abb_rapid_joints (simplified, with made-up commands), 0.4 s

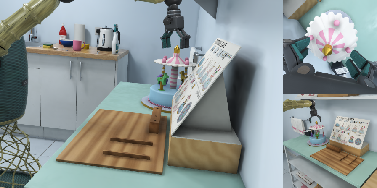R joints 138 -15 -2 51 10 -78 148, 943 -10 1121, 15 -2 -99, -65 75 -11, 112. Torso joints 451. Base. Camera 851 -1409 1244, -4 97 -25, 100 6 8
MoveAbsJ [137.9,-15.4,-1.6,51.0,10.3,-77.9,147.7], v10, fine, tool0;
g_MoveTo 112.0;
Set_torso [450.6];
Set_base [0.0,0.0,0.0];

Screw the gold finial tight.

MoveAbsJ [148.3,-13.0,5.8,64.5,5.4,-71.0,135.7], v200, fine, tool0;
Set_torso [449.7];
